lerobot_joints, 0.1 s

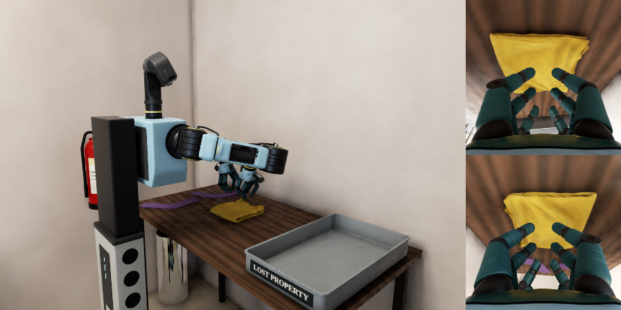R joints 75 36 -87 101 80 -72 -116, 473 -54 113, 8 26 -96, -100 0 -8, 25, tips 18 -20 131, 19 21 131, -19 20 131, -19 -20 131. L joints 74 36 -86 102 -101 72 65, 470 50 110, 8 -26 -96, 100 1 8, 23, tips 18 20 131, 19 -20 131, -19 -20 131, -19 20 131. Torso joints 737. Base. Camera -483 -1104 562, 63 75 -18, 77 -64 0
{"right_j1.pos": 75.4, "right_j2.pos": 36.1, "right_j3.pos": -86.6, "right_j4.pos": 101.3, "right_j5.pos": 79.6, "right_j6.pos": -71.7, "right_j7.pos": -115.6, "right_grip.pos": 22, "right_thumb_x.pos": 18.3, "right_thumb_y.pos": -20.3, "right_thumb_z.pos": 131.0, "right_index_x.pos": 18.6, "right_index_y.pos": 20.6, "right_index_z.pos": 130.9, "right_middle_x.pos": -18.6, "right_middle_y.pos": 19.9, "right_middle_z.pos": 130.9, "right_ring_x.pos": -18.6, "right_ring_y.pos": -19.8, "right_ring_z.pos": 131.1, "left_j1.pos": 74.4, "left_j2.pos": 35.8, "left_j3.pos": -86.0, "left_j4.pos": 101.7, "left_j5.pos": -101.2, "left_j6.pos": 71.8, "left_j7.pos": 65.1, "left_grip.pos": 21, "left_thumb_x.pos": 18.3, "left_thumb_y.pos": 19.8, "left_thumb_z.pos": 130.9, "left_index_x.pos": 18.6, "left_index_y.pos": -19.7, "left_index_z.pos": 130.9, "left_middle_x.pos": -18.6, "left_middle_y.pos": -19.9, "left_middle_z.pos": 131.0, "left_ring_x.pos": -18.6, "left_ring_y.pos": 20.2, "left_ring_z.pos": 130.9, "t1.pos": 737.3, "forward.pos": 0.0, "left.pos": 0.0, "turn_left.pos": 0.0}

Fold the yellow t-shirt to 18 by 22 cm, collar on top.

{"right_j1.pos": 75.1, "right_j2.pos": 37.0, "right_j3.pos": -86.7, "right_j4.pos": 103.6, "right_j5.pos": 79.3, "right_j6.pos": -71.8, "right_j7.pos": -114.3, "right_grip.pos": 22, "right_thumb_x.pos": 18.3, "right_thumb_y.pos": -20.2, "right_thumb_z.pos": 131.0, "right_index_x.pos": 18.6, "right_index_y.pos": 21.0, "right_index_z.pos": 131.2, "right_middle_x.pos": -18.6, "right_middle_y.pos": 19.7, "right_middle_z.pos": 130.9, "right_ring_x.pos": -18.6, "right_ring_y.pos": -19.8, "right_ring_z.pos": 131.0, "left_j1.pos": 74.2, "left_j2.pos": 36.7, "left_j3.pos": -86.1, "left_j4.pos": 103.8, "left_j5.pos": -101.5, "left_j6.pos": 71.9, "left_j7.pos": 66.2, "left_grip.pos": 21, "left_thumb_x.pos": 18.3, "left_thumb_y.pos": 19.8, "left_thumb_z.pos": 131.0, "left_index_x.pos": 18.6, "left_index_y.pos": -19.6, "left_index_z.pos": 130.9, "left_middle_x.pos": -18.6, "left_middle_y.pos": -20.3, "left_middle_z.pos": 131.4, "left_ring_x.pos": -18.6, "left_ring_y.pos": 20.3, "left_ring_z.pos": 130.8, "t1.pos": 737.3, "forward.pos": 0.0, "left.pos": -0.1, "turn_left.pos": 0.0}
